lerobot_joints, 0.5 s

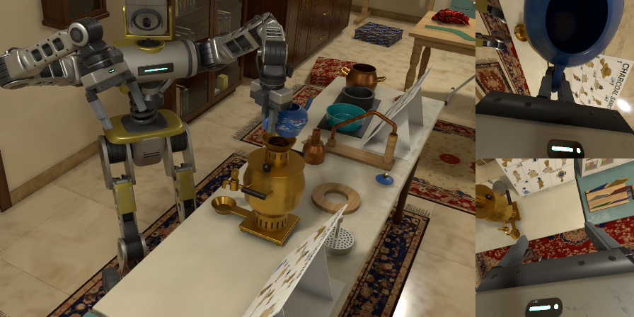R joints 116 46 -80 84 -78 91 10, 521 -202 477, 41 28 -87, 56 -83 0, 110. L joints 126 16 -125 52 -50 95 134, 556 176 396, 0 1 -100, 95 30 0, 12. Torso joints 406. Base. Camera 1635 -455 1056, -76 38 -52, 42 91 5
{"right_j1.pos": 115.9, "right_j2.pos": 45.7, "right_j3.pos": -79.6, "right_j4.pos": 84.3, "right_j5.pos": -77.9, "right_j6.pos": 90.7, "right_j7.pos": 9.6, "right_grip.pos": 100, "left_j1.pos": 125.6, "left_j2.pos": 15.9, "left_j3.pos": -125.5, "left_j4.pos": 51.8, "left_j5.pos": -49.7, "left_j6.pos": 94.7, "left_j7.pos": 134.3, "left_grip.pos": 11, "t1.pos": 406.4, "forward.pos": 0.0, "left.pos": 0.0, "turn_left.pos": 0.0}

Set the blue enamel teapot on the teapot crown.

{"right_j1.pos": 115.9, "right_j2.pos": 45.7, "right_j3.pos": -79.6, "right_j4.pos": 84.4, "right_j5.pos": -77.9, "right_j6.pos": 90.7, "right_j7.pos": 9.6, "right_grip.pos": 100, "left_j1.pos": 124.6, "left_j2.pos": 13.7, "left_j3.pos": -127.4, "left_j4.pos": 47.9, "left_j5.pos": -47.7, "left_j6.pos": 94.7, "left_j7.pos": 150.4, "left_grip.pos": 0, "t1.pos": 406.6, "forward.pos": 0.0, "left.pos": 0.1, "turn_left.pos": 0.0}
